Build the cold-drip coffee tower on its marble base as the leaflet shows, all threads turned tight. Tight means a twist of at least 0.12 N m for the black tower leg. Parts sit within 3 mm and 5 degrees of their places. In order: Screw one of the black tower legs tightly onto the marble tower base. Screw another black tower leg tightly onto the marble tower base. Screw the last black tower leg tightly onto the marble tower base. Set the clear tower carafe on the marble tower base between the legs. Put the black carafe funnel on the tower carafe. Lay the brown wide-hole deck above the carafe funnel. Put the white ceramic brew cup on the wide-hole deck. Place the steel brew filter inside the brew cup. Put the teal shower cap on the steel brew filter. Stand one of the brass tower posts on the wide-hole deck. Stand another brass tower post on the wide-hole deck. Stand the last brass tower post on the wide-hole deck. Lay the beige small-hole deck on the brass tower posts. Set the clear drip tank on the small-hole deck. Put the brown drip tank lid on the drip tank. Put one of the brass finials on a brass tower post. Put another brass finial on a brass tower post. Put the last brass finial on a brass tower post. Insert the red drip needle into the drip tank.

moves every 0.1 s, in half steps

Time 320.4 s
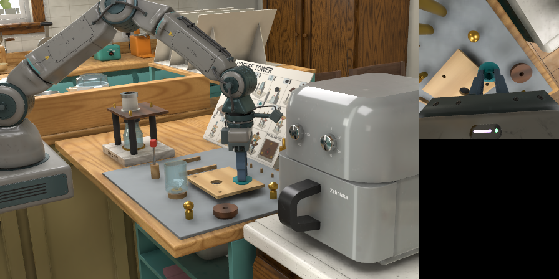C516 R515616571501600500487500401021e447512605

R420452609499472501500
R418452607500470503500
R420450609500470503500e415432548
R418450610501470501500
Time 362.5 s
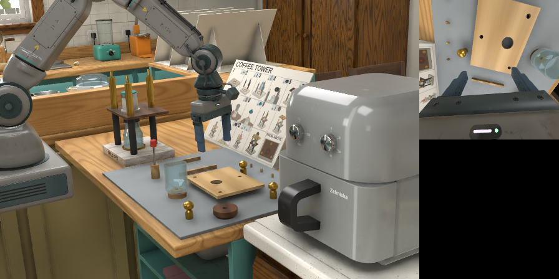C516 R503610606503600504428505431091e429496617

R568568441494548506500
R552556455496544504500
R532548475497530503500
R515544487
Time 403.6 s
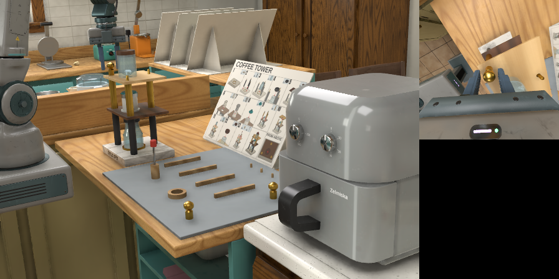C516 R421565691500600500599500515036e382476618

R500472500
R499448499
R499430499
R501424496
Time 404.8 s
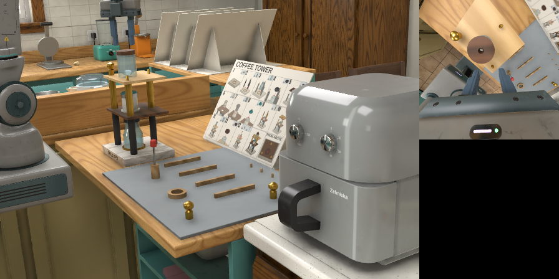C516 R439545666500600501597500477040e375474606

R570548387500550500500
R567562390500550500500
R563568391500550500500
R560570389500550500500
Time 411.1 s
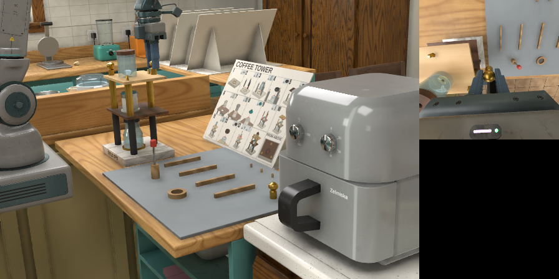C516 R458559659500600500554500416023e387476613

R472442612500474500500
R475458598501476501500
R480478584503476500500
R484508571501478499500
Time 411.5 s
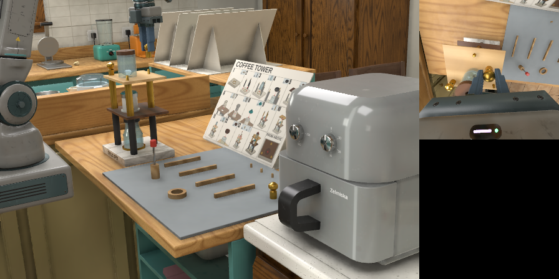C516 R453551680500600500568500427023e389478620

R487532560500482500500
R491546541500488500500
R496544521
R497526506
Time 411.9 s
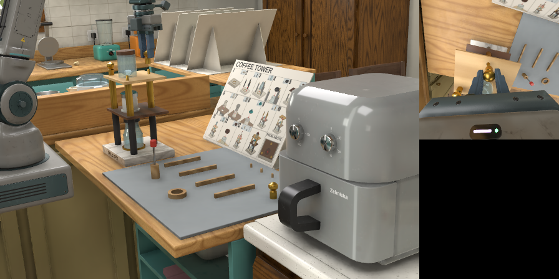C516 R451558689500600500574500433023e392480625

hold
R500500500
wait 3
R500500500
R500504500
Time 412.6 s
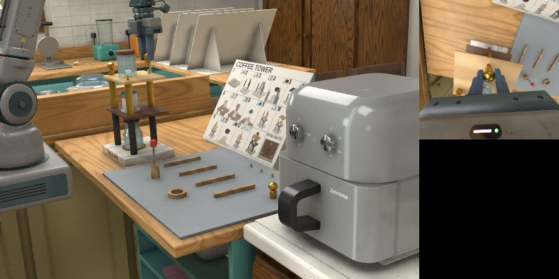C516 R451559689500600500574500433023e392480626

R501508501
R501512501
R500512500
R500512500
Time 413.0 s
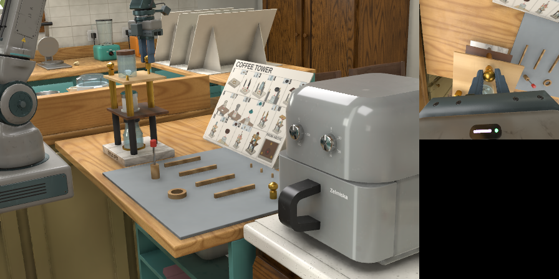C516 R451562689500600500574500433023e393480626

R500510500
R500510500
R500512500
R500512500
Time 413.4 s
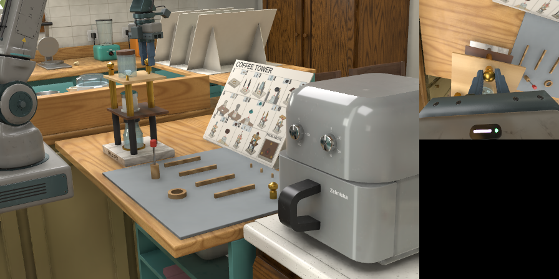C516 R451564689500600500574500433023e393480627

R500510500
R500506500
R500506500
R500506500
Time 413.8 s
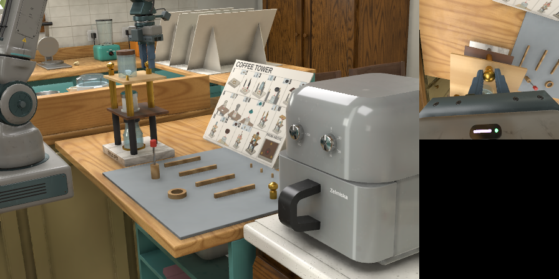C516 R451565689500600500574500433023e393480627

R500506500
R500500500
hold
hold
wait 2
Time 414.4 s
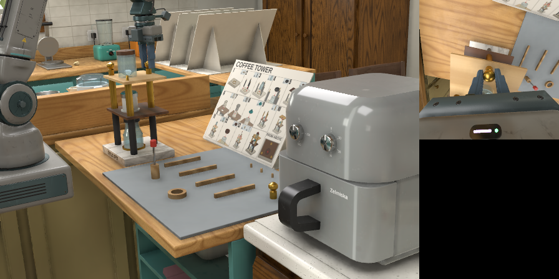C516 R451565689500600500574500433023e393480627

hold
R500500500500500500513
hold
hold
hold
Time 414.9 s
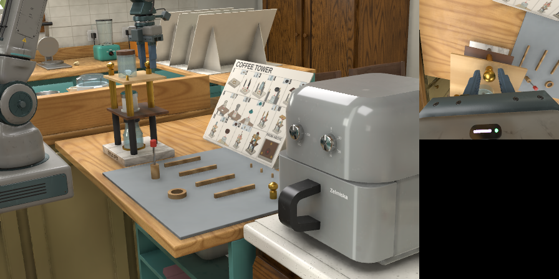C516 R451565689500600500574500433036e393480627

R500488500
R499464499
R504448493
R511446480500504500500
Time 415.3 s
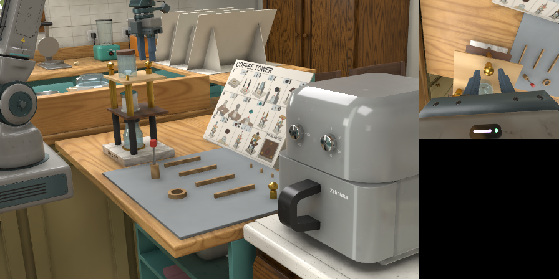C516 R451558688500600500574500433036e392480625

R529462461500510500504
R546482438501516501500
R562508415501520501500
R573534398500524500500
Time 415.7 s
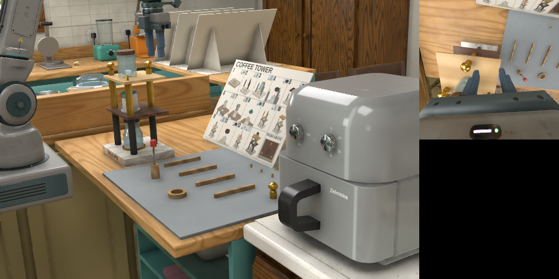C516 R461556675500600501566501425040e393479621

R579552393499526501500
R580560391499526501500
R580562391500526500500
R579562393499526499500
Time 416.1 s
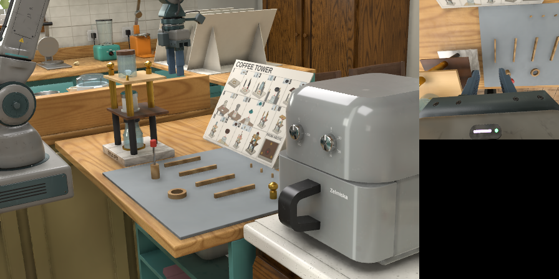C516 R477568653499600501551501414040e399480619

R577562391499526499500
R579560393499526499500
R580560391500528500500
R579560393500528500500
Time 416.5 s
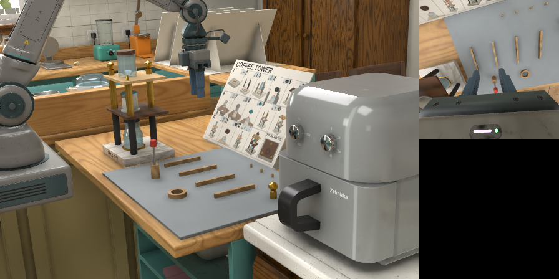C516 R493580631499600501534501406040e411485618

R579562390500526500500
R579560393500526497500
R579560393500526497500
R579560393499526499500
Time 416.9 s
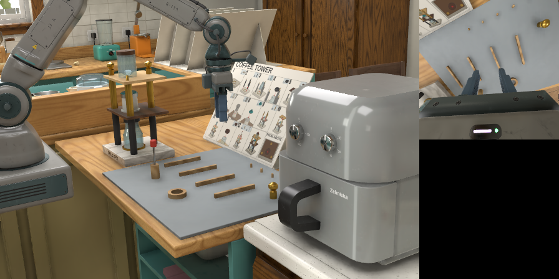C516 R508593610500600501516501401040e427494615

R579562393500526500500
R579562393500528500500
R579560393500528500500
R577560394499526499500
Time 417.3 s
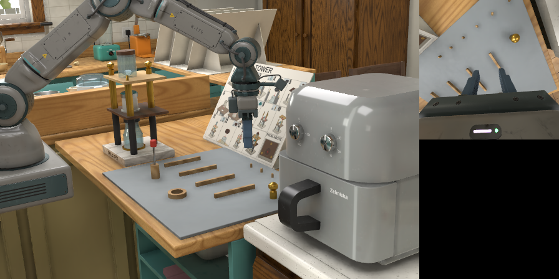C516 R524605588499600501497501400040e444509607

R572556403500524497500
R561550417500520497500
R543542441500516497500
R526542467
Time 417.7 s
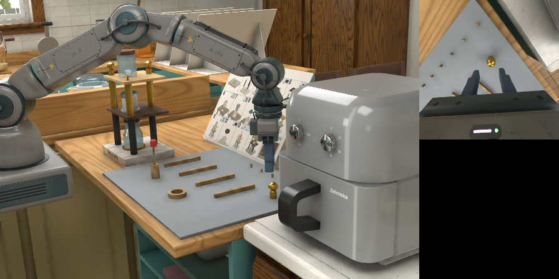C516 R535615572500600501484501401040e455525597

R513532487500504500500
R504518496
hold
hold
